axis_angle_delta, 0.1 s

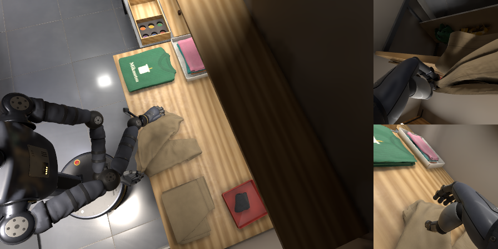R 616 227 874, 20 13 -97, 82 51 24, 54, tips 15 12 125, 21 81 125, 4 81 125, -13 82 121, -28 83 109. L 461 -76 818, 97 21 10, -22 66 72, 0, tips 9 -54 118, 22 -52 125, 3 -61 128, -12 -49 122, -28 -51 109. Base. Camera 594 -261 2136, 15 29 -95, 97 -25 7

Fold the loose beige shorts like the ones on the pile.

right position: -0.1 1.4 -0.9; rotation: 0.34 -0.71 -0.62 0.3; gripper: 5.4; thumb: 0.0 0.0 0.0; index: 0.0 0.0 0.0; middle: 0.0 -0.1 0.0; ring: 0.0 0.0 0.0; little: 0.0 0.0 0.0
left position: 0.0 0.0 0.0; rotation: 0.85 -0.41 -0.33 0.1; thumb: 1.1 -2.3 -1.5; index: -0.3 2.0 -1.0; middle: 0.2 1.8 -0.9; ring: 0.0 -0.1 0.0; little: 0.0 0.0 0.0
base: 0.0 0.0 0.0
